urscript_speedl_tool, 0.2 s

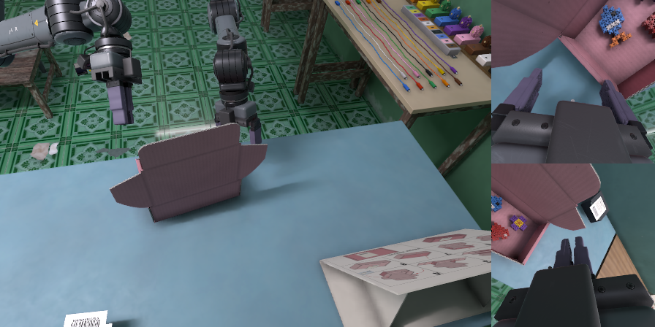R -223 470 464, 14 66 -74, -29 -69 -66, 9. L 22 630 541, 14 93 -35, -79 32 52, 94. Base. Camera 748, 5 79 61, 100 -6 0

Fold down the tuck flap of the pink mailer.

speedl(in_tool([0.088, 0.074, 0.003, -0.17, 0.23, -0.62]), a=5) # right
rq_move(239) # right
speedl(in_tool([0.000, 0.000, 0.000, 0.00, 0.00, 0.00]), a=5) # left
rq_move(0) # left
set_base([0.000, 0.000, 0.00])
